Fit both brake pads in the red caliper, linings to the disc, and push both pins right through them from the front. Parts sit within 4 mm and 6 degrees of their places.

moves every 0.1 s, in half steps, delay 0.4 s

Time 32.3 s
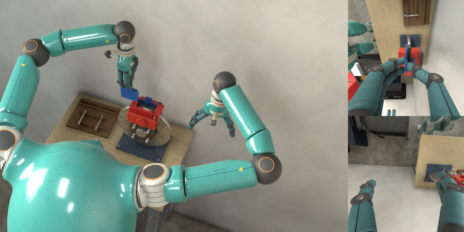C549 R568816503500600500402500522126t500425646i512574647m488574647e596774435 L496810544511599496538500592000t500509645i512492647m488492647e418770533

L511502496
hold
hold
L500500500
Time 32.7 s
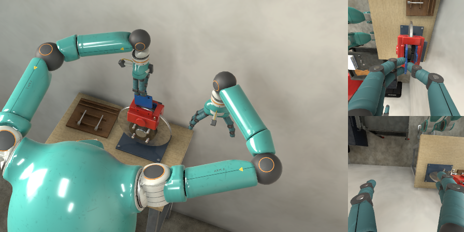C549 R568816503500600500402500522126t500425646i512574647m488574647e596774435 L507813539512599496532500595000t500509645i512492647m488492647e428771531

L497504499
L496508497502502499500
L498508496
L498508496
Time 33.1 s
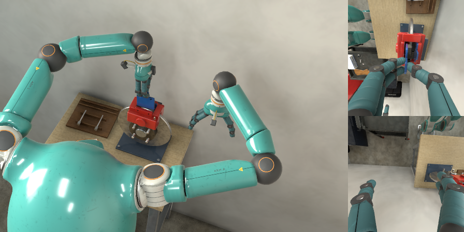C549 R568816503500600500402500522126t500425646i512574647m488574647e596774435 L509814538512599496532500595000t500509646i512492647m488492647e430771530

L498508496500500504500
L499506498502500508500
L503506496503500510500
L504508495502500508500
